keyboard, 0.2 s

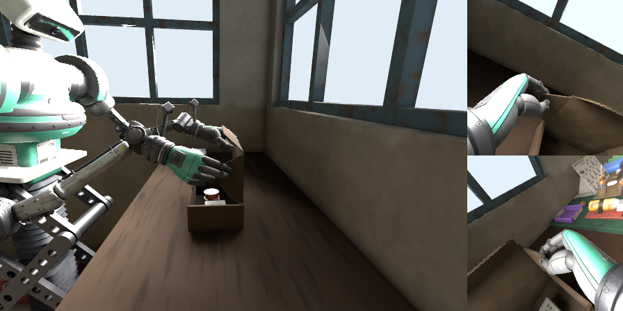R -22 186 550, 78 46 42, 49 -3 -87, 0, tips 16 42 123, 24 55 126, 6 54 124, -10 42 56, -22 42 51. L -5 184 824, 56 49 -67, -78 5 -62, 0, tips 15 -48 121, 23 -59 124, 6 -63 124, -10 -41 57, -22 -41 52. Base. Camera 360, 0 25 97, 100 -2 0

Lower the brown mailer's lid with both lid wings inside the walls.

R> a2 f1 w2 i1 q1 L> a9 f1 s3 k1 q4 j1 ring 0 -1 -1 little 0 -1 -1
